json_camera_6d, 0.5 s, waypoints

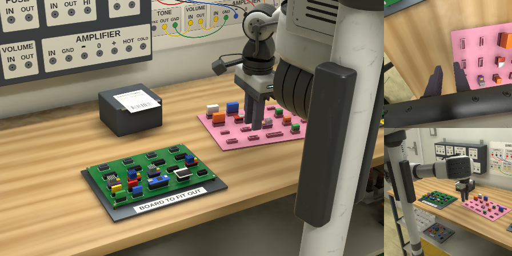R 134 -15 1211, -3 88 47, -40 -44 80, 23. Base. Camera 628, 2 -88 -47
{"arm": {"position": [0.134, -0.015, 1.211], "rotation": [-0.915, 0.167, -0.367, -0.402, -0.438, 0.804], "gripper": 0.023}, "base": [0.000, 0.000, 0.000]}

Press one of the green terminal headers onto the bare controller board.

{"arm": {"position": [0.246, -0.035, 1.289], "rotation": [-0.949, 0.138, -0.285, -0.316, -0.452, 0.834], "gripper": 0.023}, "base": [0.000, 0.000, 0.000]}
